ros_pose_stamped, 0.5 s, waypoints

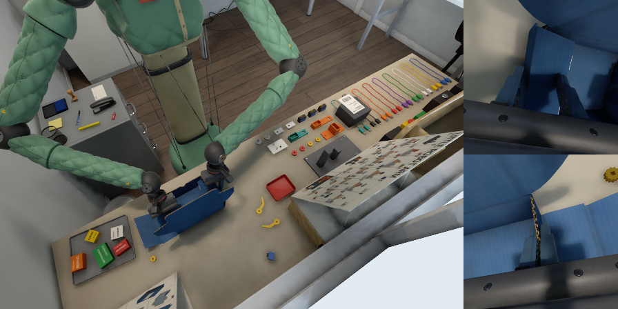R 698 -351 45, 63 -2 -78, -3 -100 0, 2. L 673 -133 72, 27 -28 -92, -3 -96 28, 46. Base. Camera 1050 -217 1033, -45 22 -87, 50 86 -4
right_pose: {position: {x: 0.6980, y: -0.3512, z: 0.0455}, orientation: {x: 0.942, y: -0.014, z: 0.335, w: 0.006}}
right_gripper: {position: 0.0024}
left_pose: {position: {x: 0.6729, y: -0.1335, z: 0.0716}, orientation: {x: 0.980, y: 0.005, z: 0.138, w: 0.141}}
left_gripper: {position: 0.0463}
base: {forward: 0.0000, left: 0.0000, turn_left: 0.000}

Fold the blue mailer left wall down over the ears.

right_pose: {position: {x: 0.6968, y: -0.3491, z: 0.0398}, orientation: {x: 0.946, y: -0.010, z: 0.325, w: 0.003}}
right_gripper: {position: 0.0007}
left_pose: {position: {x: 0.6733, y: -0.1251, z: 0.0272}, orientation: {x: 0.988, y: -0.016, z: 0.155, w: 0.000}}
left_gripper: {position: 0.0461}
